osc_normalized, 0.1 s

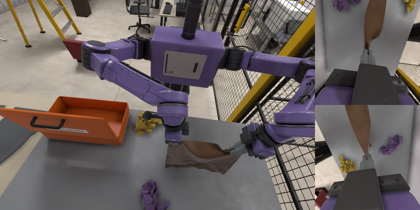R 512 -7 1162, 0 17 -98, 100 -1 0, 2. L 514 209 1162, 0 -26 -97, -100 1 -1, 3. Base. Camera 748 -62 1657, -62 -5 -78, -14 99 4

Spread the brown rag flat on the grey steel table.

[0.000, 0.000, 0.000, 0.000, 0.000, 0.000, 1.00, 0.000, 0.000, 0.000, 0.000, 0.000, 0.000, 0.88, 0.000, 0.000, 0.000]
